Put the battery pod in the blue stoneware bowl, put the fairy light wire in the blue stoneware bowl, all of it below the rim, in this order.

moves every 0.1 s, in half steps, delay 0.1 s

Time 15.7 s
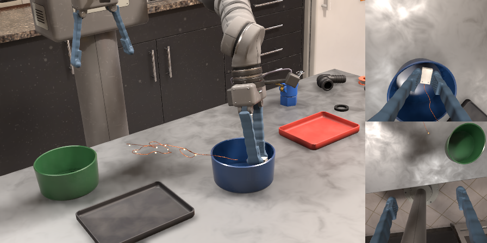C525 R447586539500600500417500444124e370526507 L532635487507597476460481410020e519561585

L500540500
L500524500
hold
hold
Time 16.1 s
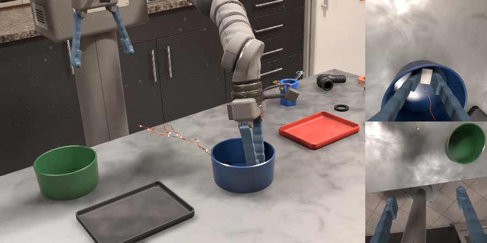C525 R447586539500600500417500444124e370526507 L532642487508597476461480410020e517564585

hold
hold
hold
L500500500500500500512
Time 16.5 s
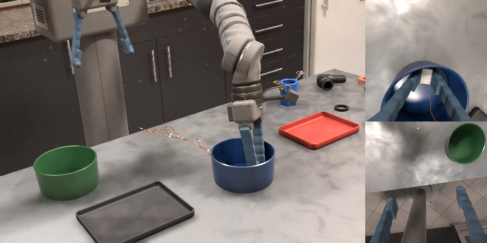C525 R447586539500600500417500444124e370526507 L532642487508597476460480410020e517564585

hold
hold
hold
hold
L500502500
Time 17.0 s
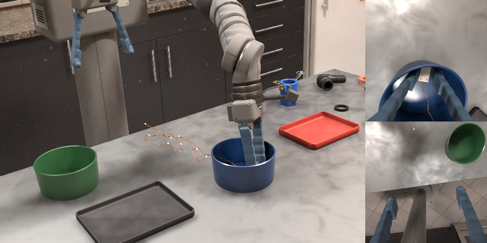C525 R447586539500600500417500444124e370526507 L532642487508597475460480410032e517564585

L500500500
L500486500501500501500
L499466501504500501500
L497436503506500503500
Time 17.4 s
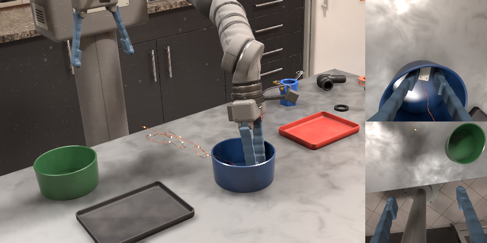C525 R447586539500600500417500444124e370526507 L532641487507597476461481410032e517563585

L494414506507500501500e513450496
L492400506509500503500
L487396507511498503509
L465400505511490505500
